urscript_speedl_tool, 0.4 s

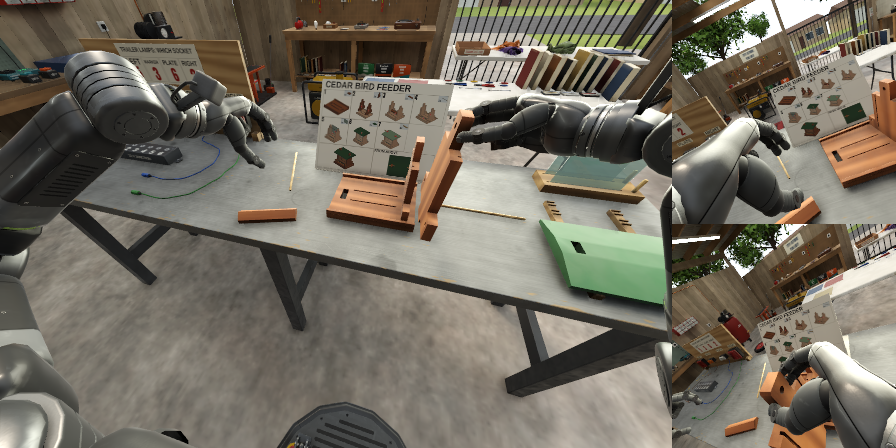R 202 164 367, -90 36 26, 28 0 96, 31, tips 15 24 124, 24 70 125, 6 70 125, -10 43 56, -22 42 51. L -148 217 429, 34 90 28, -16 34 -93, 54, tips 15 -12 124, 24 -81 125, 6 -81 126, -10 -40 66, -22 -39 59. Base. Head 16 40. Camera 480, -2 71 70, 100 3 0

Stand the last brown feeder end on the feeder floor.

speedl(in_tool([0.081, -0.114, 0.181, -0.01, -0.04, 0.00]), a=5) # right
rq_move(211) # right
set_thumb([0.000, 0.000, 0.000]) # right
set_index([0.000, 0.000, 0.000]) # right
set_middle([0.000, 0.000, 0.000]) # right
set_ring([0.000, 0.000, 0.000]) # right
set_little([0.000, 0.000, 0.000]) # right
speedl(in_tool([-0.001, 0.000, 0.000, 0.00, 0.00, 0.00]), a=5) # left
rq_move(113) # left
set_thumb([0.000, 0.000, 0.000]) # left
set_index([0.000, 0.000, 0.000]) # left
set_middle([0.000, 0.000, 0.000]) # left
set_ring([0.000, 0.000, 0.000]) # left
set_little([0.000, 0.000, 0.000]) # left
set_base([0.000, 0.000, 0.000])
set_head([0.00, 0.00])
